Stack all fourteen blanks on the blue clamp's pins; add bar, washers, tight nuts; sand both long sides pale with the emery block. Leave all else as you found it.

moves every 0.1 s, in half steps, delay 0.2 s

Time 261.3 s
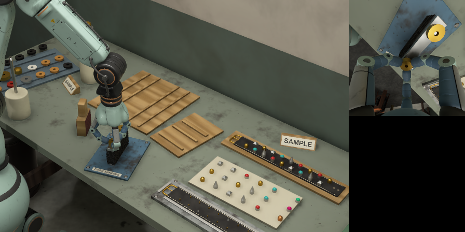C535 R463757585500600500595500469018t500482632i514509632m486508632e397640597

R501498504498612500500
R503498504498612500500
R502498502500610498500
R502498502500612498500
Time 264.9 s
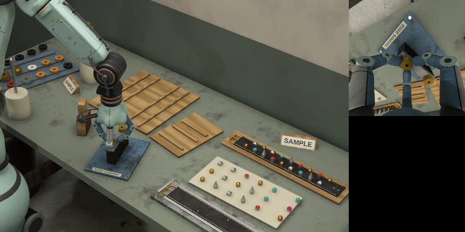C535 R463757585500600500495500600022t500481633i516509633m484509632e397640597

R500500500500496500500t500504497i493495495m505497496
Rt500506496i492494494m506496494
Ri493494495m505497496
R502500500500508500500t500505497
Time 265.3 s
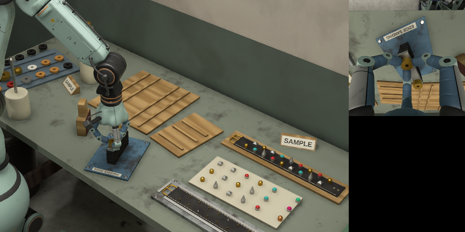C535 R463757585500600500466500594020t500481633i515510633m486508632e397640597

R502498500500546500500
R500498498500588500500i493494495
R500500498498610500500t500506497i491494494m506496496
R500500500498612500500t500506496i490494493m507495495
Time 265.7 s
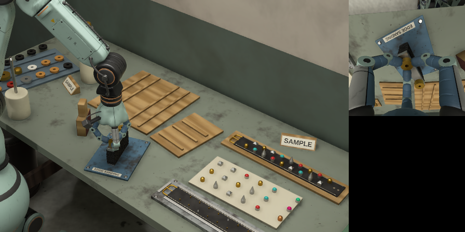C535 R463757585500600500479500598018t500482632i515509632m487508631e397640597

R500498500500612500500t500507496m507494494
R500498500500610500500
R500500500498612500500
R500498500498610500500
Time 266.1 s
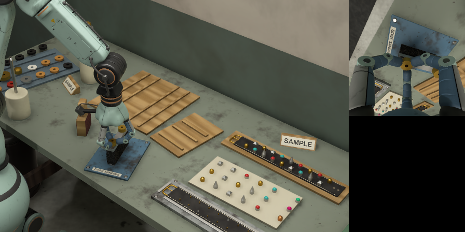C535 R463757585500600500558500582018t500482632i515508632m487508631e397640597

R500498500500612500500
R500500500500610500500
R500498502498612500500
R500498502498614500500
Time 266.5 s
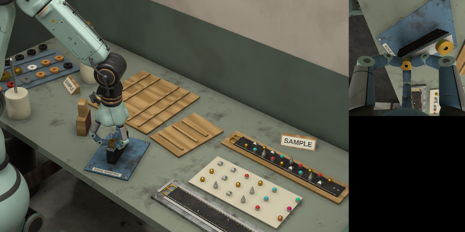C535 R463757585500600500599500512018t500482632i515508632m486508631e397640597

R500500502498612500500
R500500502498612500500
R500498502500614500500
R500498502500612498500
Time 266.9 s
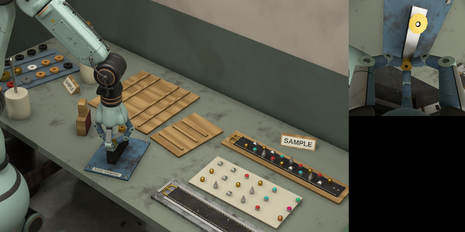C535 R463758585499600500568500426018t500482632i514509632m486508631e398640597

R502500502498612500500
R502500502498612500500
R502500502498614500500
R502500502500610500500
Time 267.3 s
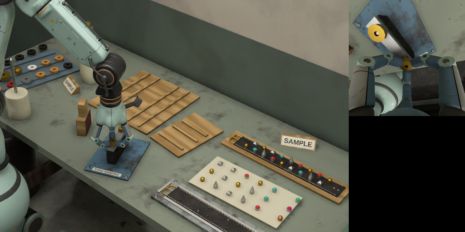C535 R462758585500600500502500400018t500483632i514509632m485508631e397640597

R502500502500610500500
R502500502498610500500t500505497i494494495m507495495
R502500500498610500500t500502499i498498499m502498499
R504500499498598500500t500499500i501501500m499500500
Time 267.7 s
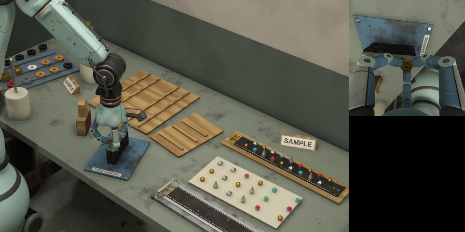C535 R462758585500600501426500433018t500483632i514509632m486509631e397640597

R504500499500522500500t500497500i503502500m497501500
R502500500500438500500t500496500m497501500
R500500500500398500500t500497500
R500500500502390500500
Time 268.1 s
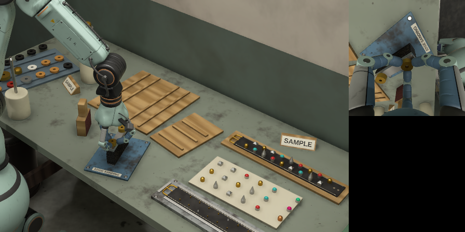C535 R463758585500600500402500482022t500482632i516510632m484510632e397640597

R500500500502392500500i501500500
R500500500500392500500i501500500
R500500500500394500500
R500500500502390500500i501500500m499500500
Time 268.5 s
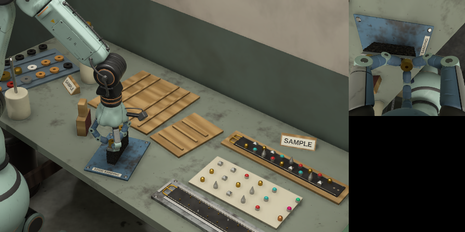C535 R463757585500600500444500417026t500479632i517511632m482511632e397640597

R500500500502390500500t500500501
R500500500500392500500
R500500500500392500500
R500500500502392500500
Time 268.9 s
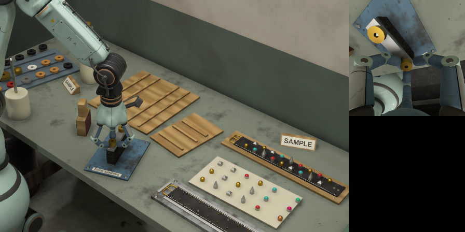C535 R463757585500600500530500405027t500478632i518511632m481511632e397640597

R500500500502392502500
R500500500500390500500t500505500i496498501m504498501
R500500500500392500500
R500500500500402500500t500502500i496497500m504498500
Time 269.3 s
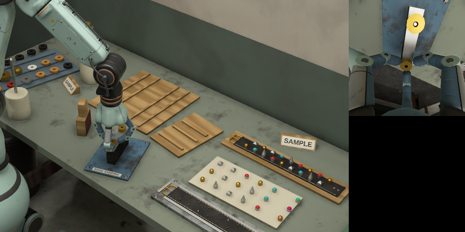C535 R463757585500600500585500447027t500478633i519511632m481511632e397640597

R502500500500438500500t500500499
R500500500500478500500t500503498i496497497m504498497
Rt500507496i493496495m507496495
Rt500506496
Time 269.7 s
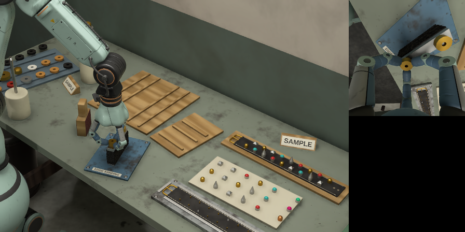C535 R463757585500600500599500512021t500481633i515509633m484509633e397640597

R500500500500508500500t500506497i493495496m507495496
R500498500500542500500
R500498500500580500500
R498500500500600500500m506495496
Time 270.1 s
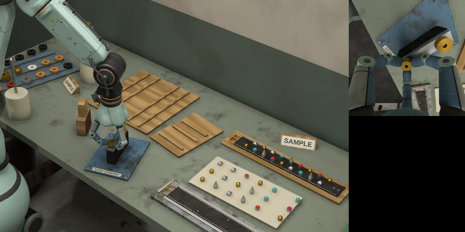C535 R463758585500600500599500511018t500482632i514509632m486509632e397640597

R498500500500602500500t500506496i493495495
R498500502498602500500
R498500502498596500500t500507496i491495494m507493495
R498500502500560500500t500508496i490495493m508491494
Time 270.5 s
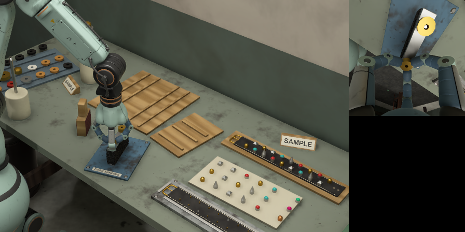C535 R463758585500600500585500448018t500482633i515508632m486509632e397640597

R500500502500522500500i489496492m508491493
Rt500507496i489497493m508492494
Ri488496493m509491493
R500500500500508500500t500509494i486495490m511490491
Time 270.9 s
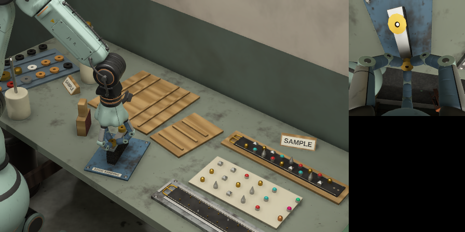C535 R462758585500600500553500415018t500483632i516507632m486509632e397640597

R500500500500548500500t500514491i480492485m517487485
R500500500500588500500t500515490i479492483m518486484
R498500500500608500500i478493483
R498500500498606500500i477494483m517484483
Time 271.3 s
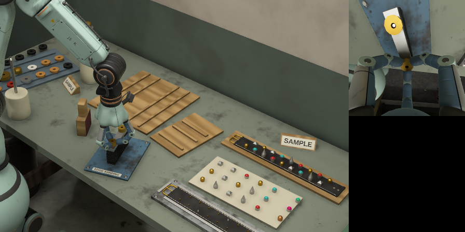C535 R463758585500600500540500408018t500483632i516506632m486510632e397640597

R498500500498568500500m516482483
R500500500500524500500i475497482
hold
Ri474498482m515480483
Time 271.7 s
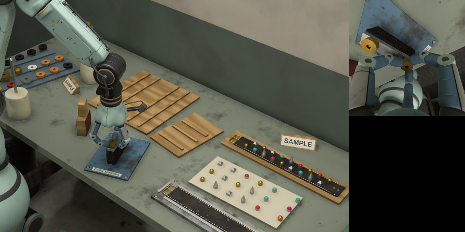C535 R462758585500600500474500403018t500484632i517503632m488512632e397640597

R498500500500494500500t500511493i480496486m514486487
R498500500500456500500t500504498i493499497m505494497
R498500500502414500500t500499500i501500500m500501500
R498502500502394500500t500497500i503501500m498503500
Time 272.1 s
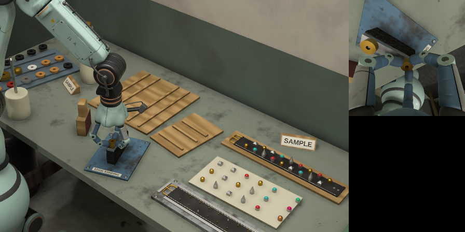C535 R463758585500600500480500402018t500484632i517504632m487512632e397640597

R500504500500398500500t500495500i505501500m497504500
R500502500500436500500
hold
Ri500503500m498499500
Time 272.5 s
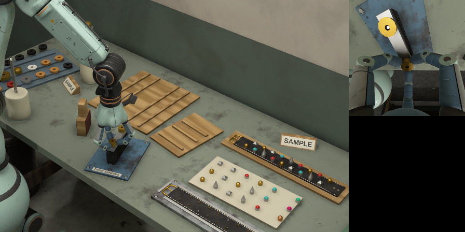C535 R462758585500600500543500410024t500481632i520505633m485514633e397640597

Rt500506500i493502500m502494500
R502500500500500500500t500506500i493502500
Ri494500500m503495500
Rt500499500i499501500m500499500
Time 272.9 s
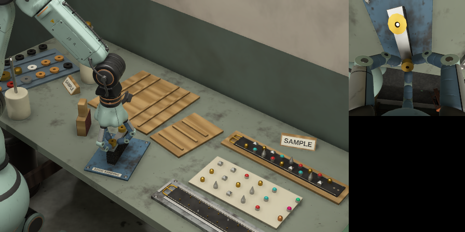C535 R462758585500600500553500415026t500479633i520508633m483513633e397640597

Rt500503497i493497495m506496495
Rt500508494i488493491m512493491
R500500500500508500500t500512493i484491488m516491488
R498500500500544500500t500511493i486491489
R500498502500582500500t500510494m514491490
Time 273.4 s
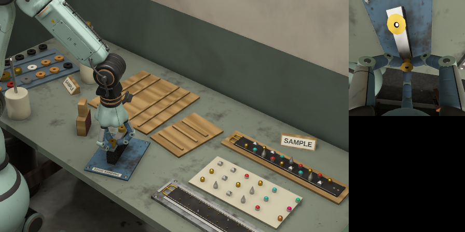C535 R462758585500600500553500415019t500483632i515508632m485509632e397640597

R500498502500600500500
R500498500498606500500i484495489m511487490
R500498500498606500500
R500498500500604500500i482500490m510485490
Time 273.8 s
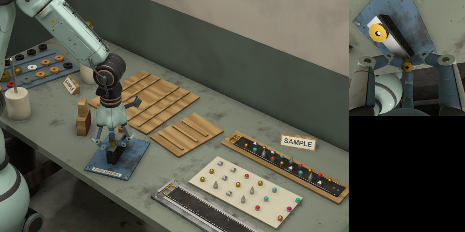C535 R462758585500600500505500400018t500483632i517504632m488513632e397640597

R498498500500606500500
R496500501498598500500t500510493i482505491m507480489
R494500501500564500500i483507492m506477488
R495498503500524500500i484510494m504475489
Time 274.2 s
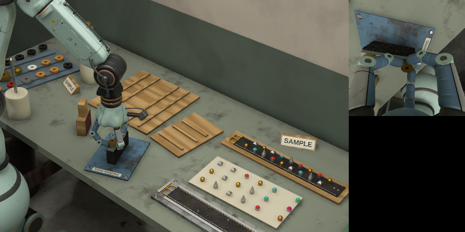C535 R463758585500600500433500426018t500484632i516498630m491517632e398640597

Ri485512495m503474489
hold
R495498505500496500500t500507495i489509496m503479491
R495498505500472500500t500502499i497502499m502494498
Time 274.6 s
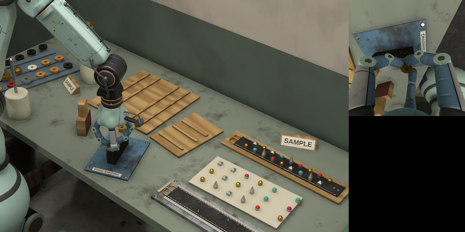C535 R463758584500600500415500447017t500485631i514496629m493518631e398640597

R493496506500446500500t500499500i501500500m499501500
R495494505500432500500t500497500i502501500m497502500
R496492503500434500500t500495500i503502499m495503500
R498482500500458500500t500490501i509509501m489500501
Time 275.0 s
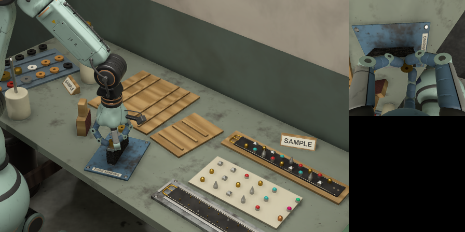C535 R463758585500600500428500431019t500484632i516497630m492518631e398640597

R498472498500484500500t500492501i509515502m490497501
R500462500t500496501i505513503m492495501
R500462500i500508501m495496500
R500476500i498503501m497497500
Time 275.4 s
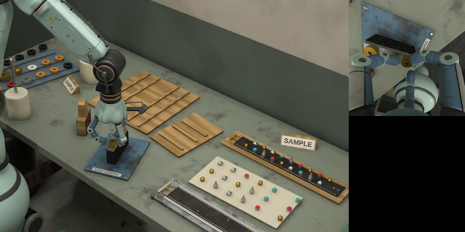C535 R462754585500600500453500412033t500475632i523504631m483518632e395639598

R500492500
hold
hold
Rt500498502i502502502m498501502
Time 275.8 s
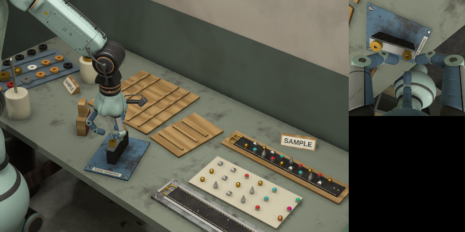C535 R462749585500600500453500412036t500474633i523512633m478514632e391638598

Rt500486510i512508510m488507510
Rt500470515i529518516m470517516
Rt500452511i539523512m460522512
Rt500463505i535520504m464520504
Rt500475498i522513498m478512498
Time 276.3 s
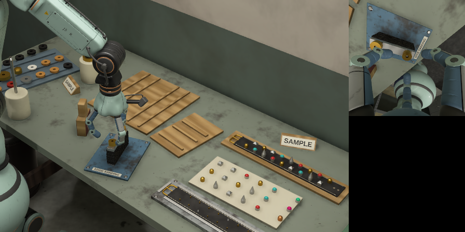C535 R462749585500600500453500412080t500453646i542524647m459524646e392638598

Rt500489498m490506498
Ri504502499
hold
hold
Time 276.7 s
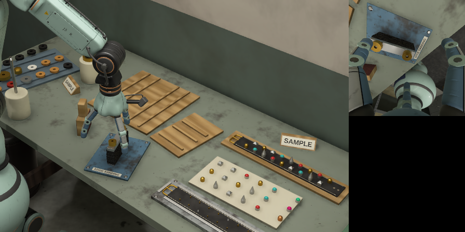C535 R462749585500600500453500412142t500419647i570541647m430541647e392638598

R492492512502486500500t500513500i490494500m510494500
R486486521502470500500
R483484526500464500500t500511499i491495499m509494499
R481484526500462500500t500506499i492495499m509495499
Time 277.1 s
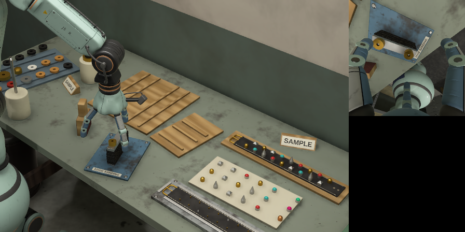C535 R461748587500600500459500409135t500425647i565538648m435538647e390638598

R481484526500462500500t500505500i491494500m510494500
R483484526500462500500t500505500i490494500m511494500
R483486528500462502500t500506500i489494500m511494500
R483486526500464502500t500507500i490494500m511494500
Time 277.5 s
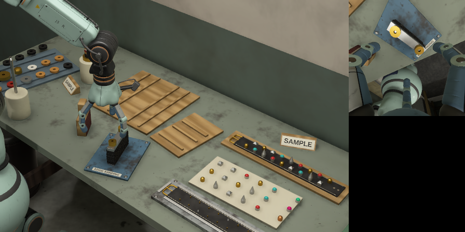C535 R457744592500600500487500401110t500435647i554531647m447531646e384637599

R483488526500464500500t500508500i490494500m511494500
R483490526502464500500t500508500i490494500m511494500
R481490528502462502500t500508500i490494500m510494500
R481492528500462502500t500509500i491495500m504497500
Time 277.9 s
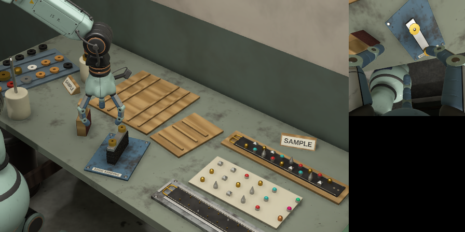C535 R454741598500600500515499401085t500444647i542524647m459524647e379637598

R481492528500464500500t500510500i495498500m504497500
R483494526500464500500t500512500i497498500
R483496526500464500500t500501500i497498500m503498500
R483496528502464500500t500504499i491495498m509495498
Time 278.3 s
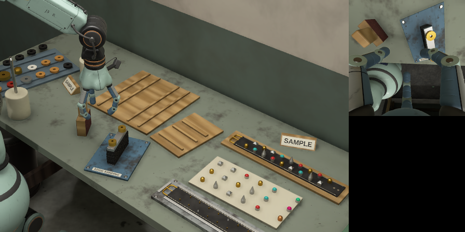C535 R449740604500600500542500409066t500455647i533519647m466519647e374636597

R481496528502464502500t500502500i498499500m502499500
R481498526500462502500t500509499i494497498m507497498
R481500526500462500500t500503501i504502501m496503501
R481502528500464500500
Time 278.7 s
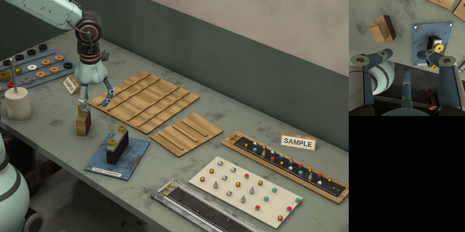C535 R445739610500600500565500424054t500460646i528516646m472516646e371636596

R483502528502464500500i505503501
R483502528502464502500
R481504528500464502500
R479506529500462500500
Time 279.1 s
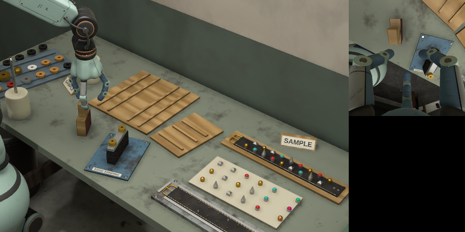C535 R442739616500600500584500446057t500463647i531518647m469518647e369636594

R481506528500462500500
R481506528500464500500
R481508528502464502500
R483508526502466502500
